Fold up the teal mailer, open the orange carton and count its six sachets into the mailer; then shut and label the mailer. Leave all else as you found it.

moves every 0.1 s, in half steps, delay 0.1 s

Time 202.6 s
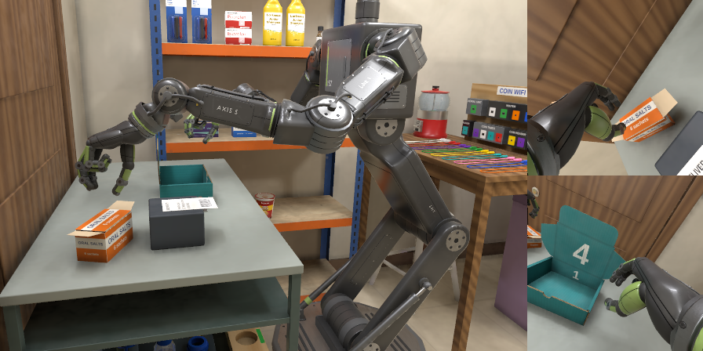C515 R448557576469586460412458477033t515523624i523570625m506571625r490540567l479539560e527551660 L421559448481596481598517489034t515478624i524429625m506429625r490460567l479461560e529529452

hold
L502504501t500503500i500496500m501496500
L502512501t500515500i500484500m501484500
L502516504t500522500i500478500m500478500
L502514504i500482500m500482500
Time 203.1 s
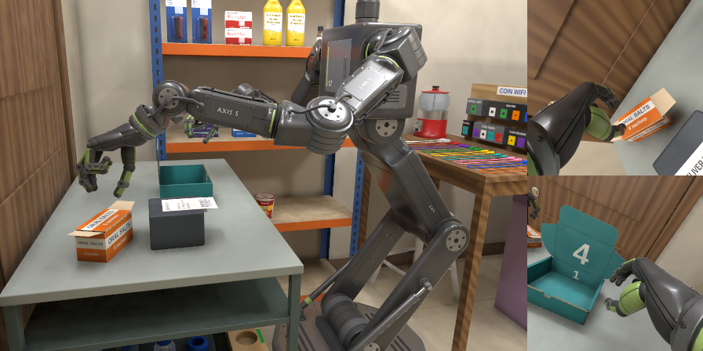C515 R448557576469586460412458477033t515523624i523570625m506571625r490540567l479539560e527551660 L421561448481596481598517489052t515486625i524420626m507420625r490460567l479461560e529530453

L502514504
L502514504
L502514504
L501514503
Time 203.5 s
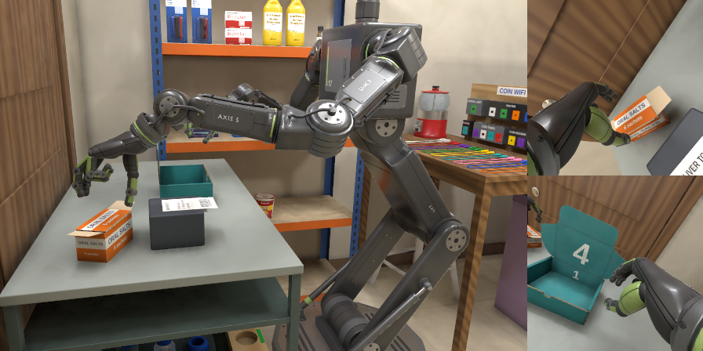C515 R448557576469586460412458477033t515523624i523570625m506571625r490540567l479539560e527551660 L421565449481596481598517489079t515500624i524406625m506406625r490460567l479461560e530532453

L503514502
L503514502
L503514502500502500500
L501516503
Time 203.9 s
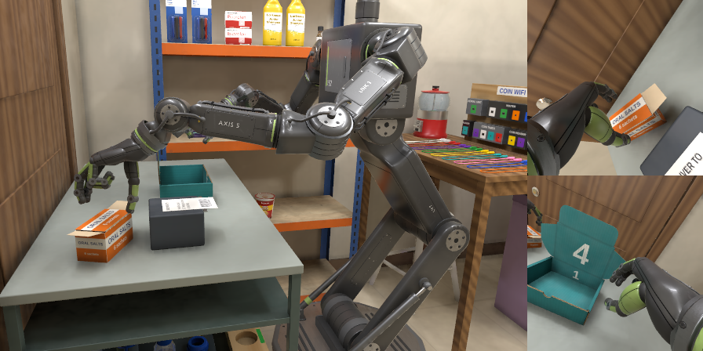C515 R448557576469586460412458477033t515523624i523570625m506571625r490540567l479539560e527551660 L421569450481596481598517489079t515500624i524406625m506406625r490460567l479461560e530533454

L502524501
L502532501
L502536501
L503534502
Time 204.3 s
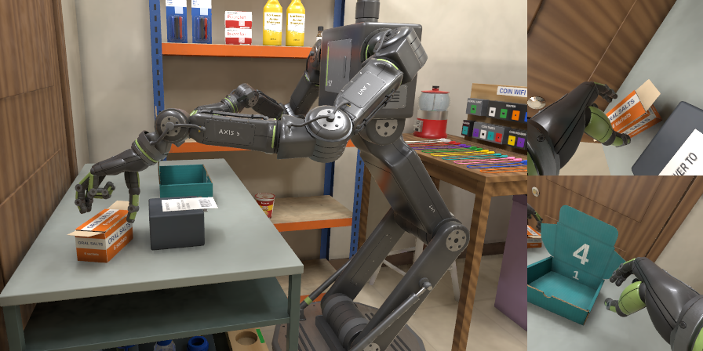C515 R448557576469586460412458477033t515523624i523570625m506571625r490540567l479539560e527551660 L421575450481596481598517488079t515500624i524406625m506406625r490460567l479461560e530535456

L504518500
L503502499
hold
hold
Lt500495500i500505500m500505500
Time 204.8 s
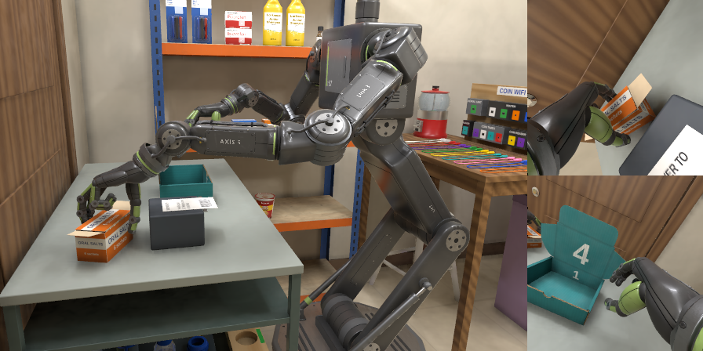C515 R448557576469586460412458477033t515523624i523570625m506571625r490540567l479539560e527551660 L421579450481596482598517488079t515500624i524406625m506406625r490460567l479461560e530536457

hold
Lt500495500i500505500m500505500
Lt500495500i500505500m500505500
Lt500495500i500505500m500505500
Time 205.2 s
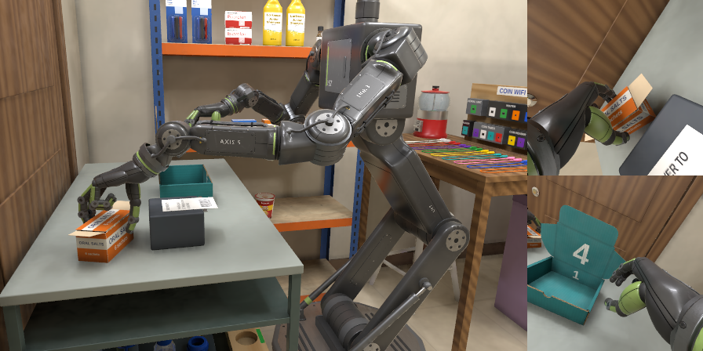C515 R448557576469586460412458477033t515523624i523570625m506571625r490540567l479539560e527551660 L421579450481596481598517488069t515495624i524412625m506411625r490460567l479461560e530536457

Lt500496500i500505500m500505500
Lt500496500i500505500m500505500
Lt500496500i500505500m500505500
Lt500501500i500505500m500502500
Lt500495500i500501500r500500499
